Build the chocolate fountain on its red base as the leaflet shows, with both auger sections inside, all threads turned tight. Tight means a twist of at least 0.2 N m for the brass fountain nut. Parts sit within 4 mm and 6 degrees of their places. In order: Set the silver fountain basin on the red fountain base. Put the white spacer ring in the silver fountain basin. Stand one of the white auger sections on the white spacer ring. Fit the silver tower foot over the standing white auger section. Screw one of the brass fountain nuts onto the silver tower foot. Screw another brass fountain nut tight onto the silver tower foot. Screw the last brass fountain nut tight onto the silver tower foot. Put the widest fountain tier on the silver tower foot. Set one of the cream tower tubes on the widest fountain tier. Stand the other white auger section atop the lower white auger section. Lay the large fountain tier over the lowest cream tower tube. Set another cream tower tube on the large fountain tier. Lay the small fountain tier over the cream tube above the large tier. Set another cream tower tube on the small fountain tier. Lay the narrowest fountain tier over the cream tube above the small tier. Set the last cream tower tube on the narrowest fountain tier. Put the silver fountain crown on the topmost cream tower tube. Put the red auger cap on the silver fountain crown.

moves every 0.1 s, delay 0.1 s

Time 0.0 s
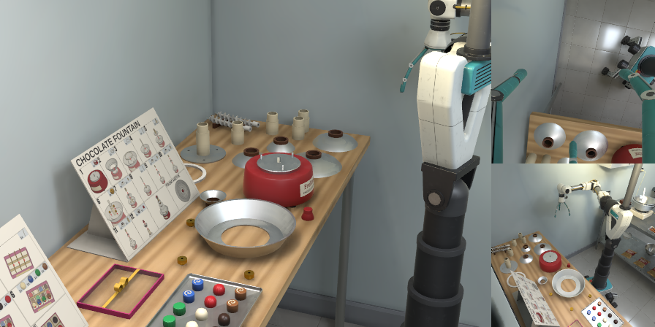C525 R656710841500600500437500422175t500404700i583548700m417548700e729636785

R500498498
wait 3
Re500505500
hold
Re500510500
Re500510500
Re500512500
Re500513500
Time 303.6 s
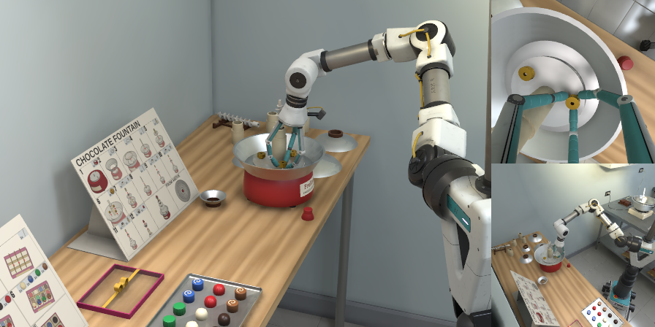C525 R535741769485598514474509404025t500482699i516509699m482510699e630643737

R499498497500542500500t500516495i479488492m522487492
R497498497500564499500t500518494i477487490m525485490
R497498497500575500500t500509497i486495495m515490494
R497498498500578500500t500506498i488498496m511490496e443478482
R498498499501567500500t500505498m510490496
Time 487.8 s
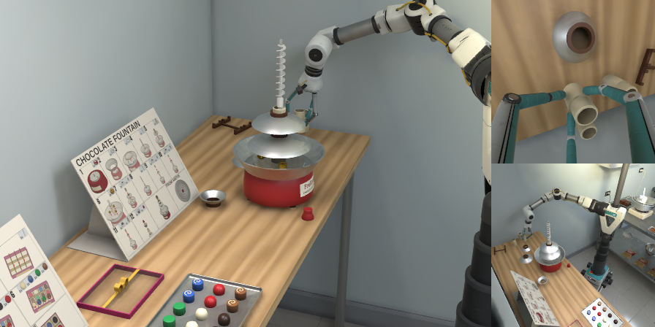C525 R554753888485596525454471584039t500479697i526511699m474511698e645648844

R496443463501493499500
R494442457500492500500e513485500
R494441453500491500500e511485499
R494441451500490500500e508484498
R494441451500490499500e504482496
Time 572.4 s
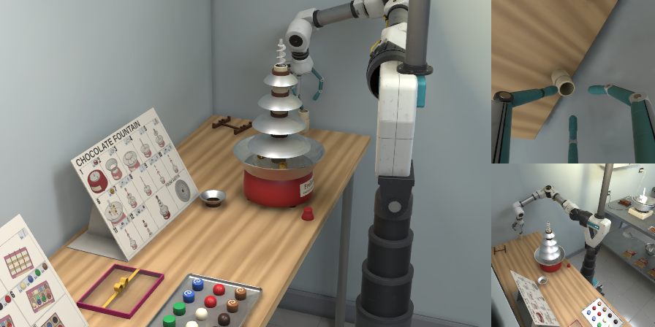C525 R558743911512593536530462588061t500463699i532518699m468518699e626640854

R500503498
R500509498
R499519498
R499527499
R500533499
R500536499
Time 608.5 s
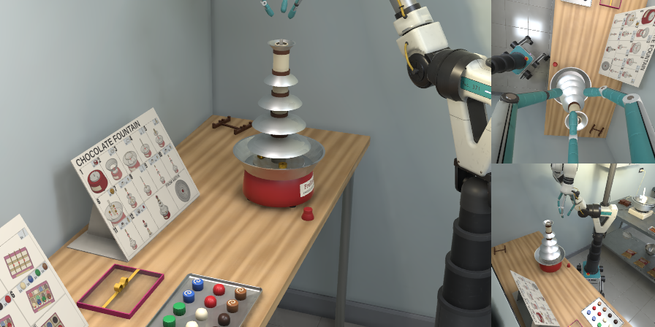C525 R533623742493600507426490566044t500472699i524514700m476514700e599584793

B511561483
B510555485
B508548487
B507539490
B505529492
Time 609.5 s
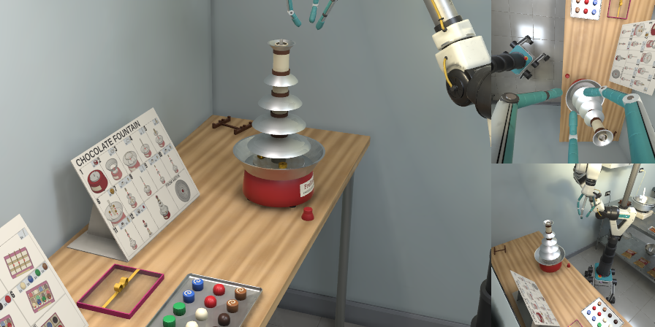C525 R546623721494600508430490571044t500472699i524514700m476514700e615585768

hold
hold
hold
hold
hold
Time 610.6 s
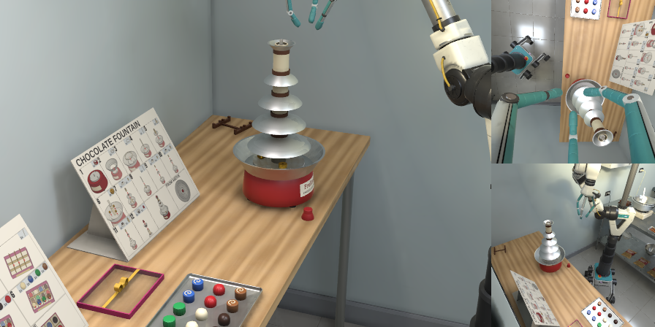C525 R546623721494600508430490571044t500472699i524514700m476514700e615585768

R503514502500501500500
R504528505501502501500
R504542508501503501500
R505557511502505502500
R506568512502505502500
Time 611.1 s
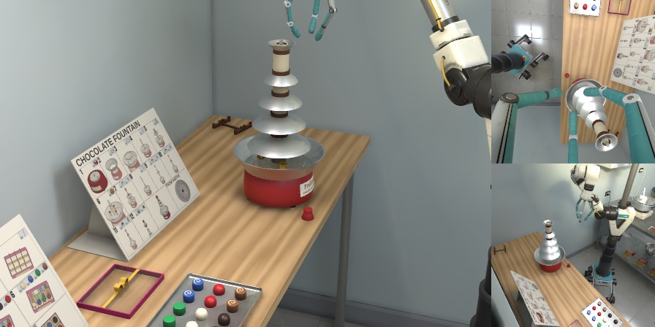C525 R546633722493599509432489572044t500472699i524514700m476514700e615587772

R506575513502506502500
R507578513502506501500
R506579513501506501500
R507579513501506502500
R507579514502505502500e493528525
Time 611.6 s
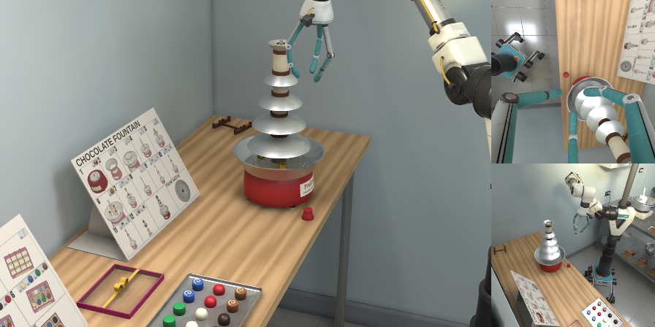C525 R548662728492599512438486577044t500472699i524514700m476514700e614596783

R507579514502505502500e492526522
R506579514502505502500
R506579513502506502500
R507579513502506502500
R507579513502506502500
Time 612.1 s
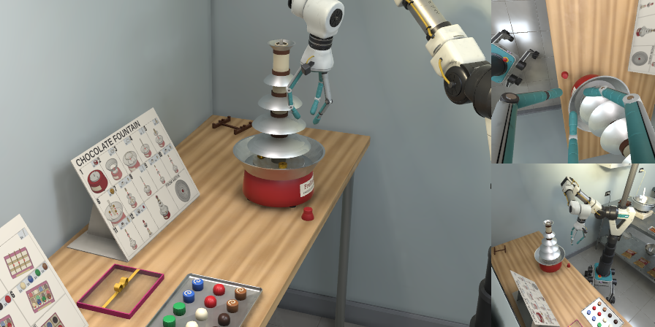C525 R549693734491598516444482581044t500472699i524514700m476514700e611605791

R507579513502506502500
R506579514502506502500
R506579514502506502500
R506578514501505502500
R506572513501505502500e477527500
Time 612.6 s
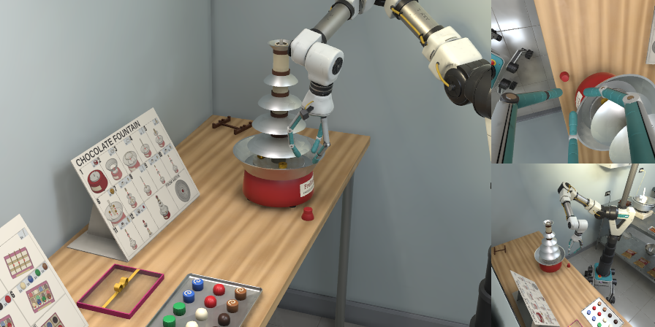C525 R551724740490598519452478585044t500472699i524514700m476514700e603614793

R506564511501504502500
R505549509501504502500
R504535506
R503521503
hold
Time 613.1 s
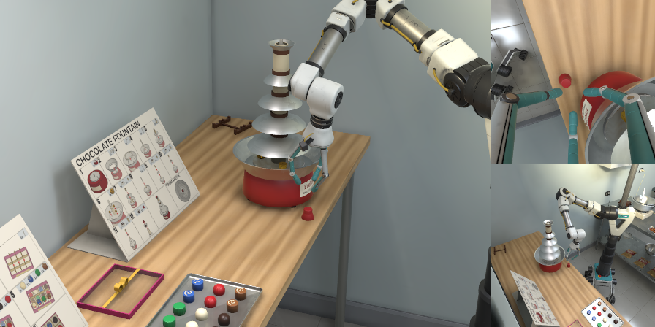C525 R552746744490597521457476587044t500472699i524514700m476514700e595622792

hold
hold
hold
R502503498
R502508497
R502518495
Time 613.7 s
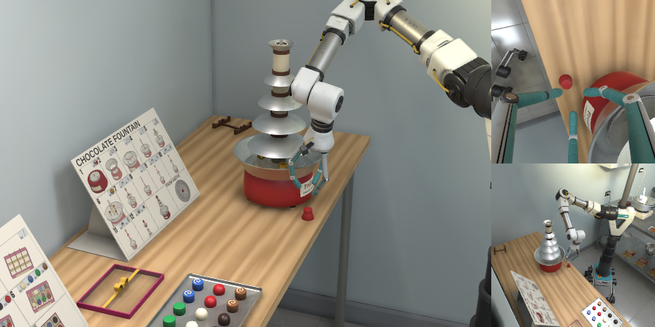C525 R552748744489597521457476587044t500472699i524514700m476514700e594624792

R501526495
R501533497
R500536499500500500500
R501533500
R501528501
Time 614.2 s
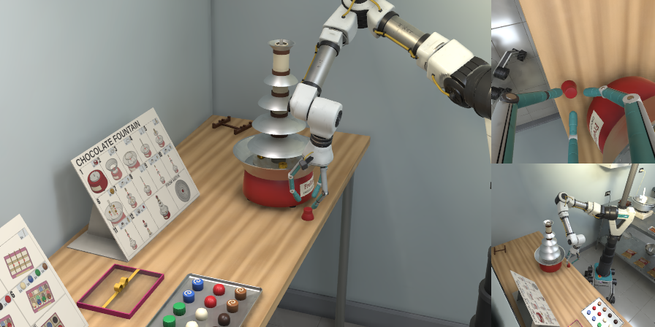C525 R552759743490597522457476587044t500472699i524514700m476514700e588629789

R501520501
R501512500
R501506500
hold
hold
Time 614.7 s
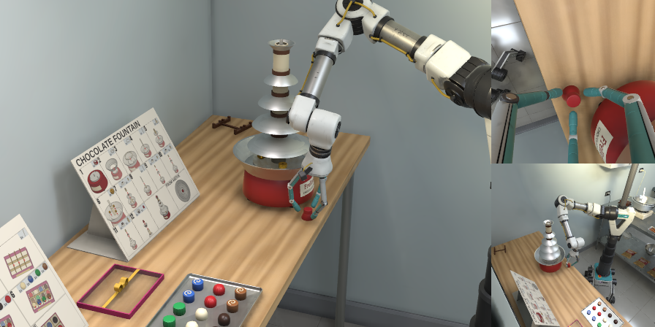C525 R552766744490597521457476587044t500472699i524514700m476514700e584633787

hold
Rt500502500i497498500m503498500
Rt500508500i492496500m507496500
Rt500512500i489494500m510494500
Rt500511500i495497500m509495500
Rt500505500i495497500m505497500
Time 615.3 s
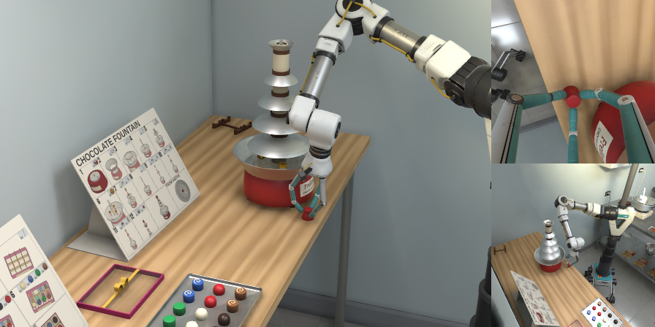C525 R552766744489597521457476587024t500482699i516509700m484510700e584633787

Rt500503499i493496498m505497498
Rt500510496i483490493m514491494
Rt500517493i476486489m522486490
Rm522487490
Rt500518493i475486489m525487489
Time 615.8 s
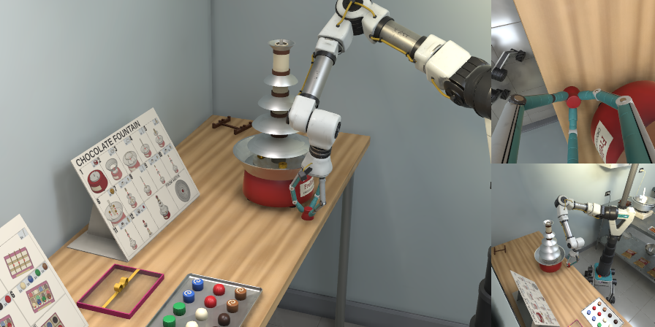C525 R552766744489597521457476587020t500484698i514508699m485508699e584633787

Rm525486489
Rt500518494i474485488m525486489
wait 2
R502495499
R502490499
R502482499
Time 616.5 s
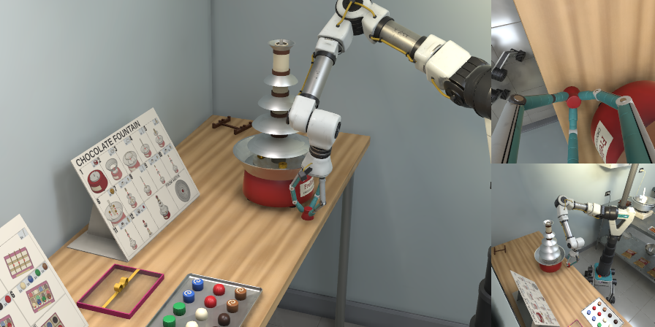C525 R552766744489597521457476587019t500485698i514508699m486508699e584633787

R502474499
R501463499
R501454499
R501445500e526474509
R502438500m526487489e530471509
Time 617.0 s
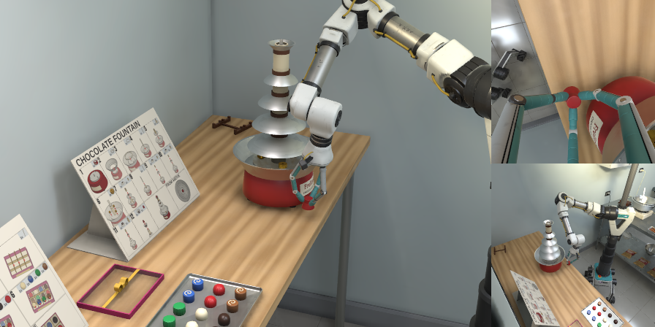C525 R552756744489597521457476587019t500485698i514508699m486508699e589629791

R502432500
R501428501
R500427503
R498426505500501499500
R497426509
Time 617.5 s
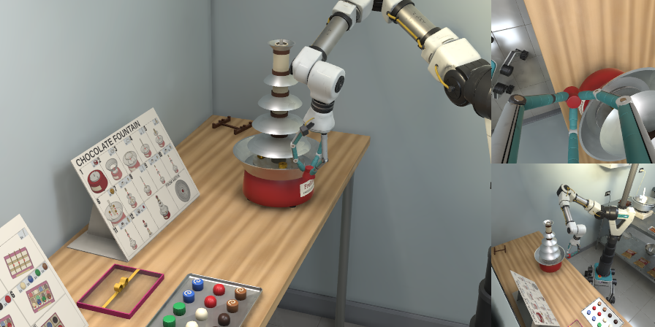C525 R552731744489597521457476587019t500485698i514508699m486509699e602617794

R496426511
R495426513500501499500
R494426514
R494426514499502499500e527485502
R494426515e524485500
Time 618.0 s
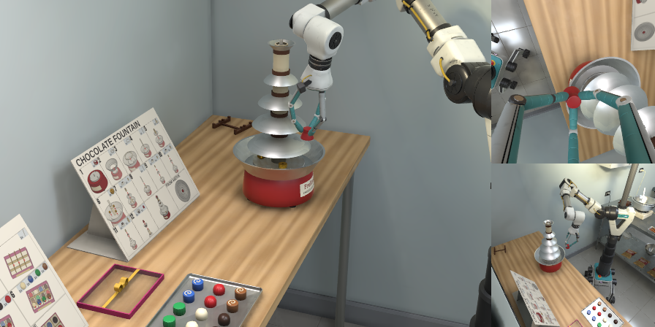C525 R549703748490597521457477588019t500485698i514508699m486509699e615609797

R494426514e521484497
R494426514499501500500e517485495
R494427514
R494427515499501500500
R494427516499501499500
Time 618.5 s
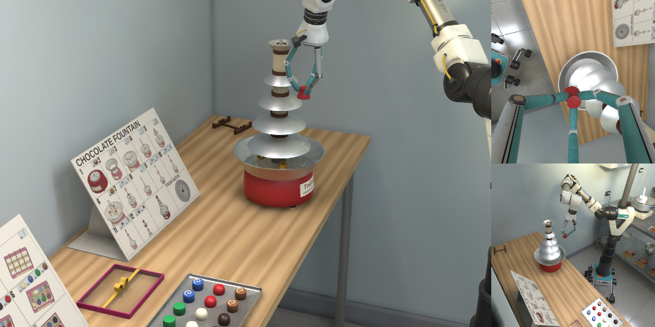C525 R546675754491598519459479589019t500485698i514508699m486509699e623603795

R493428518499502499500
R490432522499502499500
R487438528499502499500
R482449538498503499500
R479462545497503499500
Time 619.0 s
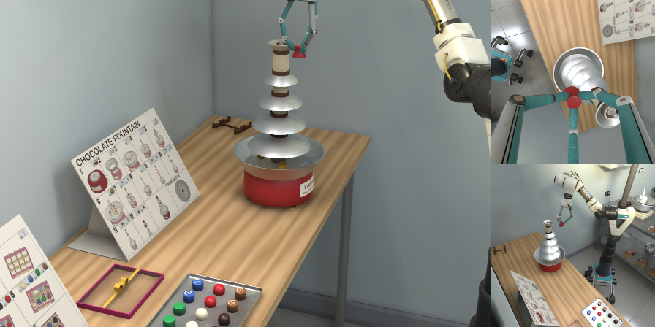C525 R542649762493598517460481590019t500485698i514508699m486509699e625597790

R477477548497504499500
R479489547497503499500
R483497538498503499500
R488501528
R494502516t500516495i473486488m526486488
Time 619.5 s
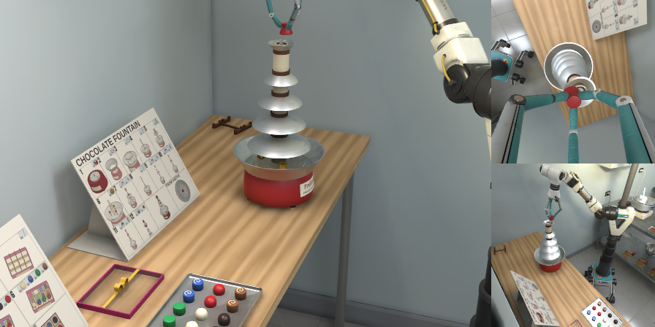C525 R534639778495599513464487592019t500485698i514508699m486509699e620598789

hold
hold
hold
hold
R502500499501500501500
R502502499501500502500
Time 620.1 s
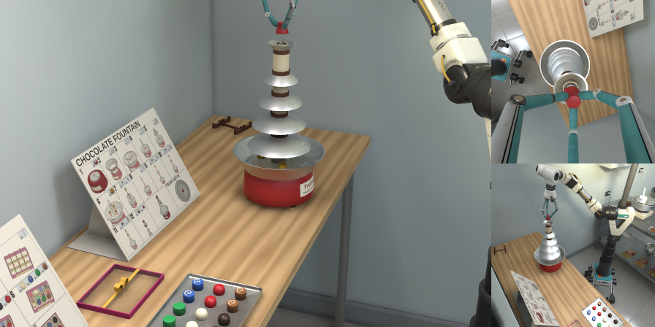C525 R532640783496599513465487593019t500484698i514508699m486508699e618599789

R502505499
R502507500501500502500
R501508500
R501509500
R501509499
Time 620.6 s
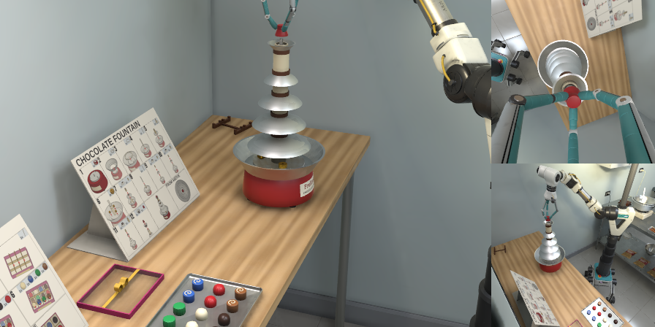C525 R531643783494599514465485592019t500484698i514508699m486508699e620600791

R502509499
R502509499
R502508499
R502507499
hold
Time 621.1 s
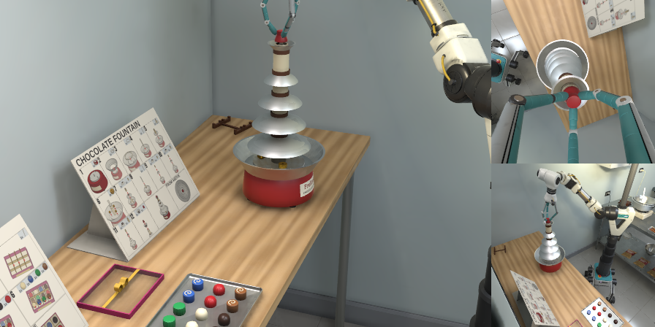C525 R531647783494599514465485592019t500484698i514508699m486508699e620601792

R502502500
R502500500
hold
hold
R502499499t500513496i479489491m520490492
Rt500504499i493496498m507497498
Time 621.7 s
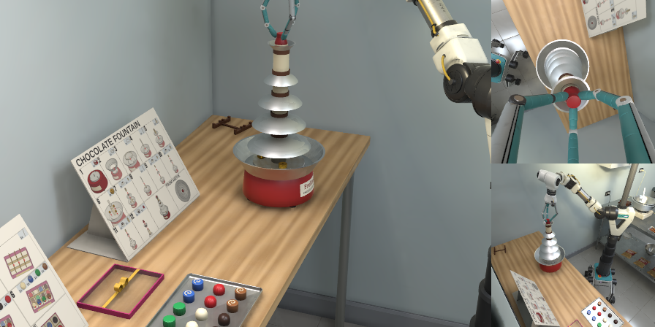C525 R531648783493599514465485592019t500484698i514508699m486508699e620602793

Rt500499500i501500500m499500500
Rt500499500i501501500m499501500
Rt500498500i501501500m499501500
Rt500498500i501501500m498501500
Rt500495500i506503500m495503500
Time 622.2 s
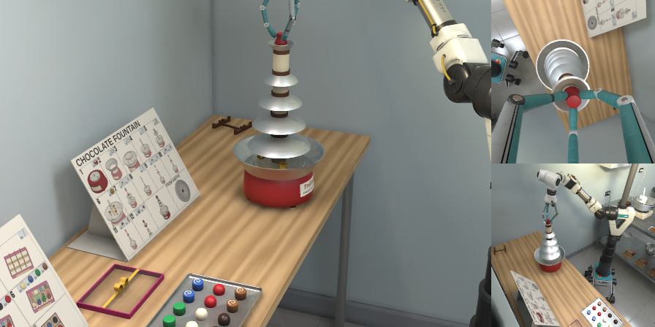C525 R531648783493599514465485592024t500482699i516509700m484510699e620602793

Rt500493500i507504500m493504500
Rt500494500
Rt500496501
hold
hold
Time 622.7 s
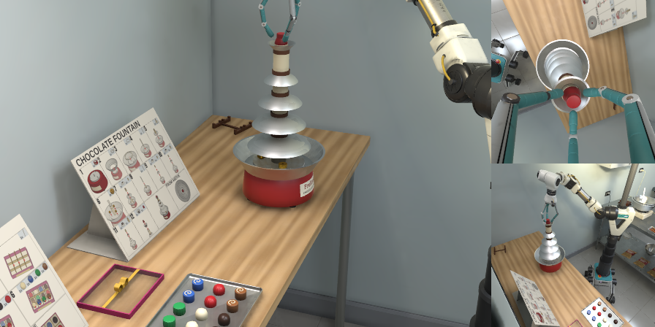C525 R531648783494599514465485592041t500473700i523513700m477514699e620602793

R502493499
R502486499
R502476499
R502469499
R503469499
R502474499
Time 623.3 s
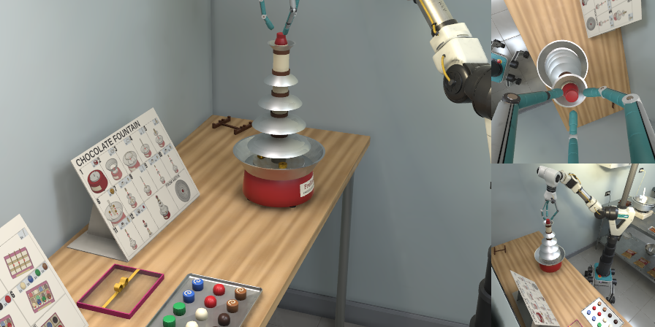C525 R531642783493599514465485592041t500473700i523513700m477514699e620600791

R502482499
hold
R502495499
hold
hold
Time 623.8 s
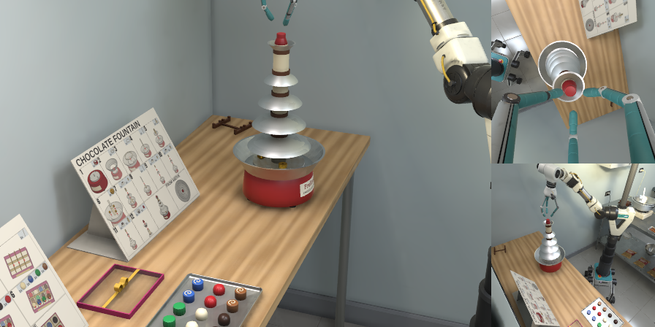C525 R531636783494599514465485592041t500473700i523513700m477514699e619597788

R505498495
R509497491
R516496482
R523494473
R530493464e518492500
R535491458e520491499
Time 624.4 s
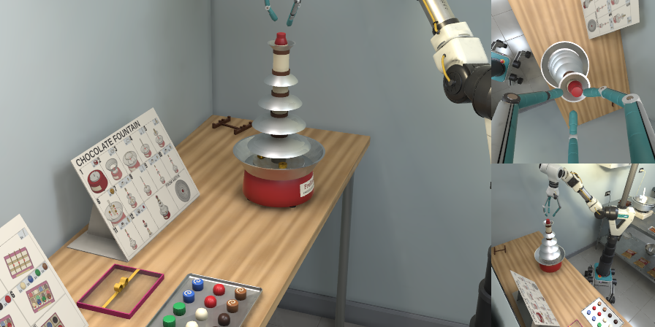C525 R534636779493599514465484592041t500473700i523513700m477514699e621596788

R538491454
R538491453500500500500
R536492456
R532493460
R526494469
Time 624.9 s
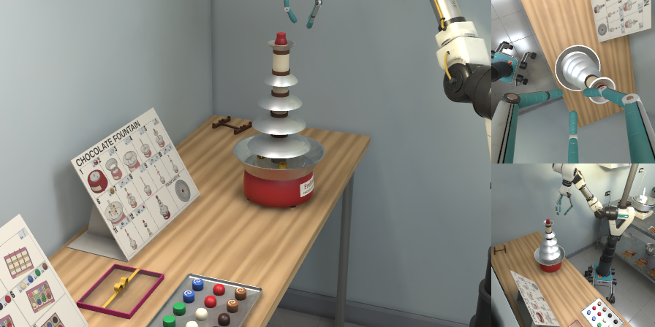C525 R548633762493599515465484592041t500473700i523513700m477514699e629592787

R519495477
R512496486
R507498493
hold
hold
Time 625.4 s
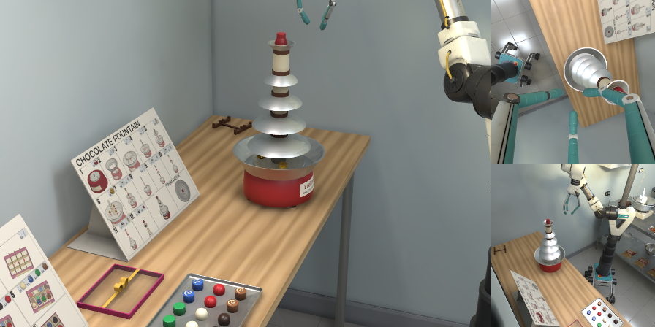C525 R554631753493599515465484592041t500473700i523513700m477514699e632590785

hold
hold
hold
hold
hold
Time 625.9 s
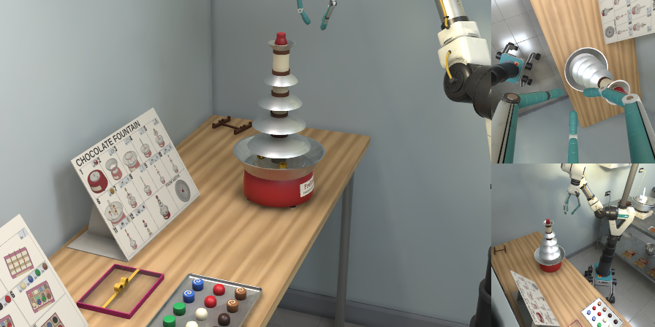C525 R555631753493599514465484592041t500473700i523513700m477514699e632590785

hold
hold
hold
hold
hold
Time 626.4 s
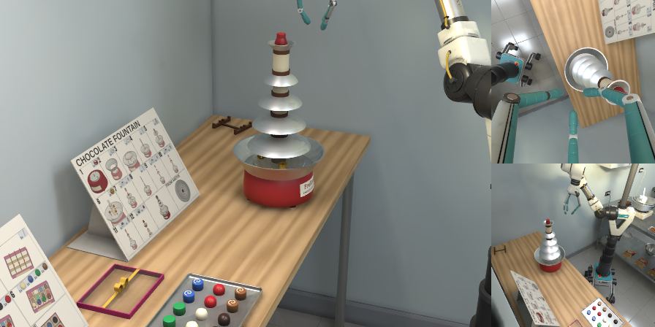C525 R555631753493599514465484592041t500473700i523513700m477514699e632590785

done
